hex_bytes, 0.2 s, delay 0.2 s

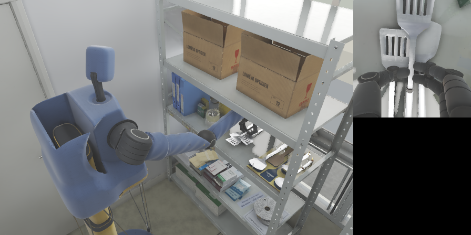R 479 1348 1526, -19 98 -8, -63 -6 77, 5, tips 0 -16 159, 15 11 161, -15 11 160. Base. Camera 2371, -2 62 79, 100 3 0

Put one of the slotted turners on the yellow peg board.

7FF8007C7800800800FFF800800800800800800800800800800800800
